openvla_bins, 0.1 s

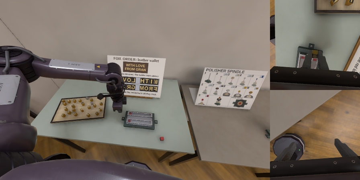R 660 403 402, 0 65 76, 83 42 -37, 110. L -93 121 625, -1 66 76, -2 -76 66, 16. Base. Head 11 49. Camera 654, 0 -66 -75

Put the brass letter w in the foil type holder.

128 128 128 128 128 128 255 150 129 127 130 131 130 0 128 128 128 128 128
